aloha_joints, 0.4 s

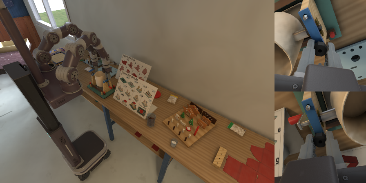R joints -21 48 22 82 0 28 -150, 472 -34 180, 0 0 -100, 16 99 0, 22. L joints -5 44 24 88 -1 24 152, 472 155 179, -1 1 -100, 56 83 0, 22. Torso joints 923. Base. Camera -209 -1006 993, 57 49 -65, 66 -76 0
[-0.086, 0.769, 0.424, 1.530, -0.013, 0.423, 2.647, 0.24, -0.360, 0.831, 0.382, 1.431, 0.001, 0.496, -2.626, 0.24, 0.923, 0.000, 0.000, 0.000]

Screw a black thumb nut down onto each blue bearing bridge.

[-0.085, 0.768, 0.427, 1.527, -0.006, 0.426, 1.681, 0.16, -0.359, 0.830, 0.390, 1.426, 0.003, 0.496, -1.673, 0.16, 0.923, 0.000, 0.000, 0.000]
